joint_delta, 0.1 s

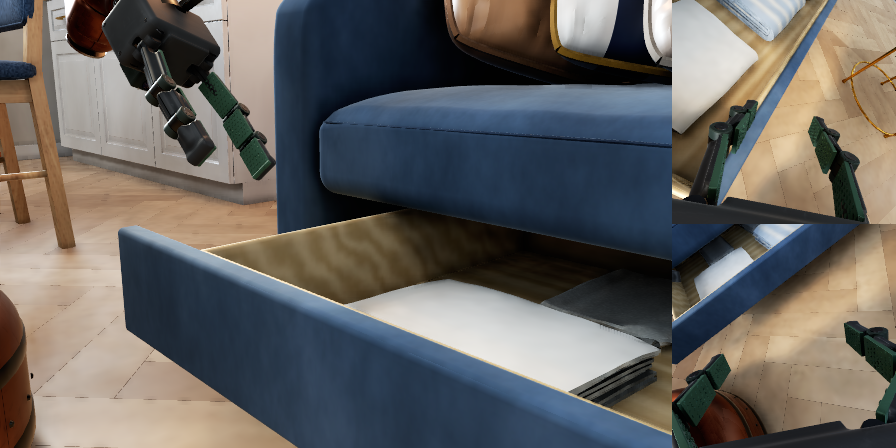R joints 0 -3 -13 131 35 -82 131, 470 -23 267, 27 72 -64, 90 -42 -9, 138. L joints -38 35 -13 122 -51 -16 -80, 351 370 242, 75 0 -67, 25 -93 28, 70. Torso joints 71. Camera 854 61 306, -73 64 -23, 66 75 0

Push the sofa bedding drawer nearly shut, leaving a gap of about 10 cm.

R500500501498501501499500 L604418387477486300444460 T501
